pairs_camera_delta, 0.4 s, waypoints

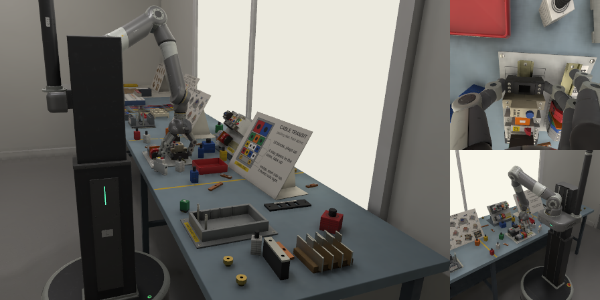R -221 14 1872, -3 96 29, -93 8 -37, 68, tips 0 -48 176, 30 95 176, 0 44 178, -30 95 176. Base. Camera 608, 3 -96 -29

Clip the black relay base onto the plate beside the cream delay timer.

position x=-1 y=+11 z=+4 rotation rx=-0.1 ry=+0.1 rz=-0.1 grip=-15 thumb thumb_x=+0 thumb_y=+22 thumb_z=-4 index index_x=+0 index_y=+0 index_z=+0 middle middle_x=+0 middle_y=-34 middle_z=-9 ring ring_x=+0 ring_y=+0 ring_z=-1 | base forward=+0 left=+0 turn_left=+0.0
